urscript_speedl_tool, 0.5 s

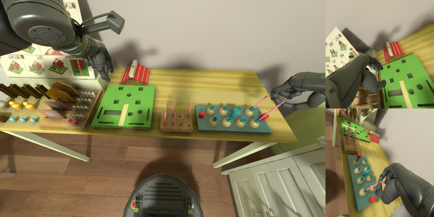R 361 294 221, -8 99 7, -68 -11 73, 0, tips 17 37 107, 19 53 109, 7 44 67, -10 41 61, -21 40 55. L -187 254 320, 0 100 0, 19 0 -98, 32, tips 15 -23 124, 24 -70 125, 7 -70 125, -10 -40 66, -21 -39 59. Base. Camera 1238, 0 82 57, 100 1 0

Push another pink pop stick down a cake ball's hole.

speedl(in_tool([0.001, -0.003, 0.025, 0.00, 0.00, 0.00]), a=5) # right
rq_move(255) # right
set_thumb([0.000, 0.000, 0.000]) # right
set_index([0.000, 0.000, 0.000]) # right
set_middle([0.000, 0.000, 0.000]) # right
set_ring([-0.001, 0.001, -0.002]) # right
set_little([0.000, 0.000, 0.000]) # right
speedl(in_tool([0.000, 0.000, 0.000, 0.00, 0.00, 0.00]), a=5) # left
rq_move(171) # left
set_thumb([0.000, 0.000, 0.000]) # left
set_index([0.000, 0.000, 0.000]) # left
set_middle([0.000, 0.000, 0.000]) # left
set_ring([0.000, 0.000, 0.000]) # left
set_little([0.000, 0.000, 0.000]) # left
set_base([0.000, 0.000, 0.000])
